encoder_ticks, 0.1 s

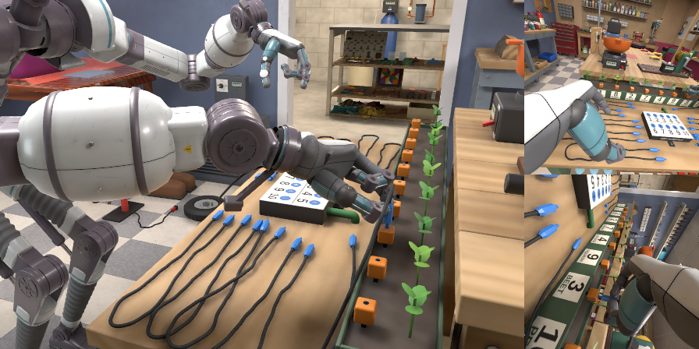R joints 110 46 -75 80 83 -20 -76, 1038 -236 123, 89 -9 -45, 13 99 4, 0, tips 25 43 133, 27 69 136, 9 56 79. L joints 60 63 -8 126 66 -69 69, 694 286 195, 17 -62 -77, -96 -27 0, 50, tips 22 -10 153, 21 -106 155, 9 -54 93. Torso joints 283. Base. Camera 1084 -857 409, -35 86 -37, 93 37 0
3294,2575,1196,2954,2995,1816,1181,0,25,43,133,27,69,136,9,56,79,2736,2761,1961,3481,2796,1267,2834,50,22,-10,153,21,-106,155,9,-54,93,283,0,0,2048

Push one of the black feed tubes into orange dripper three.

3298,2573,1185,2948,3012,1821,1168,0,25,49,130,28,62,132,9,55,78,2736,2761,1961,3480,2795,1267,2834,50,22,-10,153,21,-106,155,9,-54,93,284,0,0,2048
